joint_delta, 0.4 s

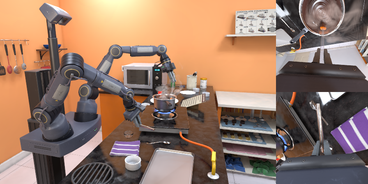R joints -3 42 28 101 -36 35 73, 477 34 974, 16 39 -91, -35 -84 -42, 12. L joints -2 31 -26 54 13 71 135, 627 364 1174, 42 -17 -89, 36 93 0, 11. Torso joints 546. Base. Camera 814 -1003 1430, -30 92 -24, 95 30 -1

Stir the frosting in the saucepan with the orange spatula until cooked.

R500500500500500500500488 L537437496567504491437489 B500500500
